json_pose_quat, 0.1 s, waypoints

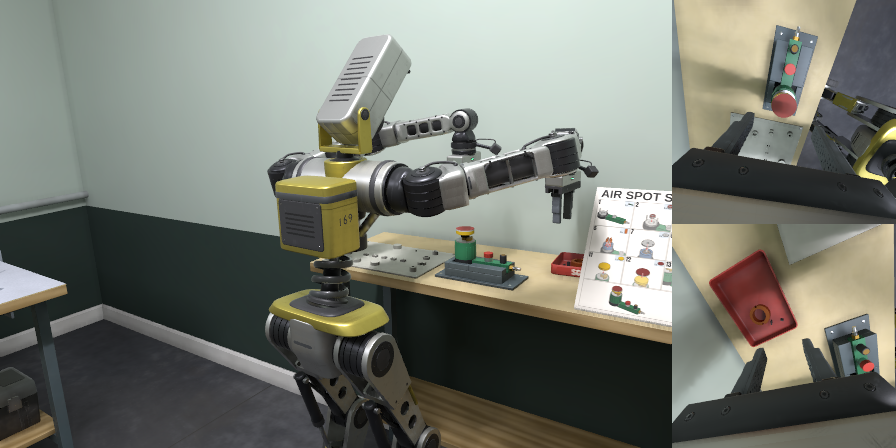R 544 -328 153, 0 0 -100, -100 8 0, 50. L 384 -121 219, 0 0 -100, -100 -6 0, 80. Base. Camera -975 -908 536, 71 67 -23, 67 -74 -6
{"right": {"position": [0.544, -0.328, 0.153], "rotation": [0.001, -0.680, 0.733, 0.001], "gripper": 0.050}, "left": {"position": [0.384, -0.121, 0.219], "rotation": [0.000, 0.727, -0.686, 0.001], "gripper": 0.080}, "base": [0.000, 0.000, 0.000]}

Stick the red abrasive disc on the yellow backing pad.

{"done": true}
